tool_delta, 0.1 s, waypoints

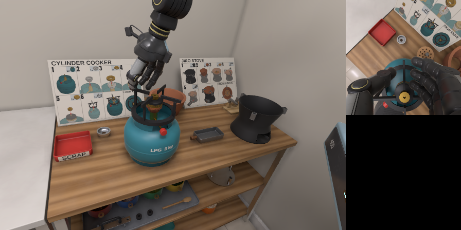R -92 256 616, -33 93 14, 41 0 91, 30, tips 0 -28 176, 30 25 178, 0 25 178, -30 26 178. Camera 552, 6 52 85, 99 -11 0

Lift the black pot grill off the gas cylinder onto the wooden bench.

R491500522500501500501t500500500i500500500m500500500r500500500
